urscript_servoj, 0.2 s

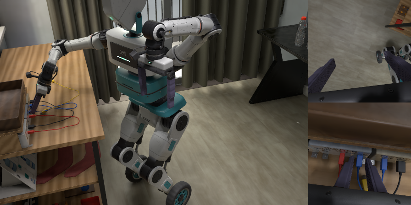R joints 66 58 -71 113 -132 89 81, 528 -335 51, 44 -25 -87, -50 -87 0, 29. L joints -1 135 11 84 135 -100 4, 368 451 361, 0 0 -100, 0 -100 0, 128. Torso joints 286. Base. Camera 1106 1209 991, -59 -62 -52, -71 71 -4
servoj([1.1488, 1.0188, -1.2357, 1.9663, -2.3001, 1.5447, 1.4161]) # right
rq_move(197) # right
servoj([-0.0235, 2.3644, 0.1855, 1.4739, 2.3594, -1.7456, 0.0635]) # left
rq_move(0) # left
set_torso([0.286])
set_base([0.000, 0.000, 0.0000])

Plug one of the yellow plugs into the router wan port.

servoj([1.1542, 1.0194, -1.2317, 1.9816, -2.2945, 1.5605, 1.4237]) # right
servoj([-0.0225, 2.3638, 0.1851, 1.4744, 2.3591, -1.7457, 0.0635]) # left
set_base([0.000, 0.000, 0.0003])
